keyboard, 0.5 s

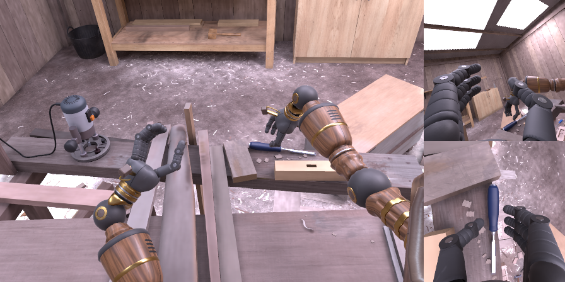R 156 838 980, -34 89 29, 18 -24 95, 36, tips 0 -28 145, 23 25 146, 0 26 146, -23 25 147. L -146 556 668, 65 -52 56, 76 35 -55, 50, tips 0 35 145, 23 -32 146, 0 -32 146, -23 -32 146. Camera 1711, -5 65 76, 100 8 0

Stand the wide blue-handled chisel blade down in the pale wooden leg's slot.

R> d2 f10 w7 j14 z6
